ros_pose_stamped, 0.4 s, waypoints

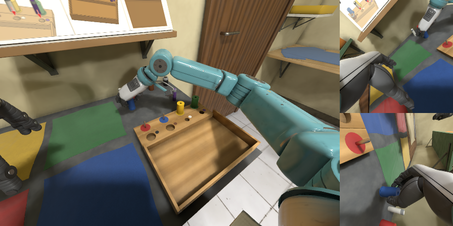R 674 -112 66, 57 2 -82, -4 100 0, 23, tips 14 25 125, 22 63 126, 4 63 125. L 461 105 187, 0 0 -100, -100 0 0, 96, tips 15 12 123, 21 -106 124, 4 -106 125. Base. Head -32 42. Camera 250 -44 359, 63 -39 -67, -53 -85 0
right_pose: {position: {x: 0.6742, y: -0.1123, z: 0.0655}, orientation: {x: -0.017, y: 0.953, z: 0.006, w: 0.301}}
right_gripper: {position: 0.0233}
right_thumb: {thumb_x: 0.0144, thumb_y: 0.0245, thumb_z: 0.1246}
right_index: {index_x: 0.0217, index_y: 0.0631, index_z: 0.1255}
right_middle: {middle_x: 0.0036, middle_y: 0.0625, middle_z: 0.1252}
left_pose: {position: {x: 0.4610, y: 0.1055, z: 0.1873}, orientation: {x: 0.707, y: -0.707, z: 0.001, w: 0.000}}
left_gripper: {position: 0.0960}
left_thumb: {thumb_x: 0.0152, thumb_y: 0.0120, thumb_z: 0.1231}
left_index: {index_x: 0.0212, index_y: -0.1057, index_z: 0.1242}
left_middle: {middle_x: 0.0041, middle_y: -0.1062, middle_z: 0.1253}
base: {forward: 0.0000, left: 0.0000, turn_left: 0.000}
head: {pan: -0.558, tilt: 0.734}

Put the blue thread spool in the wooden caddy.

right_pose: {position: {x: 0.6360, y: -0.1356, z: 0.1155}, orientation: {x: -0.017, y: 0.953, z: 0.006, w: 0.301}}
right_gripper: {position: 0.0086}
right_thumb: {thumb_x: 0.0159, thumb_y: 0.0336, thumb_z: 0.1223}
right_index: {index_x: 0.0213, index_y: 0.0567, index_z: 0.1237}
right_middle: {middle_x: 0.0039, middle_y: 0.0602, middle_z: 0.1251}
base: {forward: -0.0001, left: 0.0001, turn_left: 0.000}
head: {pan: -0.561, tilt: 0.733}
